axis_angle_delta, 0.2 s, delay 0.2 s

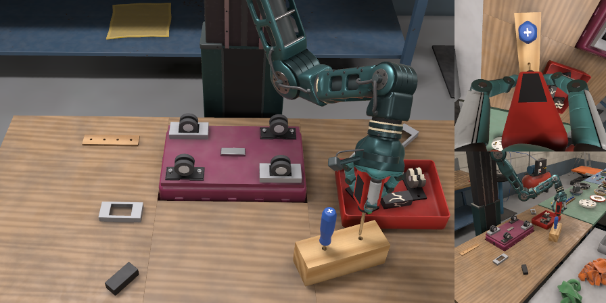R 451 271 210, 0 1 -100, -98 17 0, 36, tips 0 -28 151, 27 15 151, -17 10 150. Base. Camera 1205 39 1096, -70 -5 -72, -6 100 -1

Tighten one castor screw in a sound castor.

position: -3.9 -5.4 1.9; rotation: -0.12 0.07 0.99 10.8; gripper: 3.3; thumb: 0.0 4.5 -3.0; index: -5.0 -3.1 -4.8; middle: 4.4 -2.5 -4.6
base: 0.0 0.0 0.0
